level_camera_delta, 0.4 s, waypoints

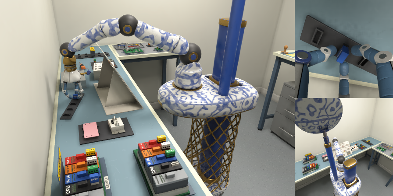R -391 543 1107, 0 100 3, 1 3 -100, 30, tips 0 -23 146, 20 12 147, -20 12 146. Base. Camera 578, 0 45 89, 100 0 0

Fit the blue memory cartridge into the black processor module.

R501500499500500502491t500505500i496497500m503498500 B500500500
